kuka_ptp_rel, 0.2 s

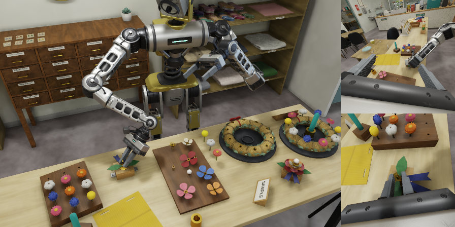R joints 64 45 -98 98 28 -95 -53, 472 -340 59, 34 -65 -68, -88 -47 0, 19. L joints 44 27 -31 138 -124 69 -7, 387 -12 391, 47 -83 -29, -86 -36 -37, 110. Torso joints 466. Base. Camera 1310 -348 975, -76 19 -62, 24 97 0

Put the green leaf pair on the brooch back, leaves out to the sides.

R: GRIP(28.4)
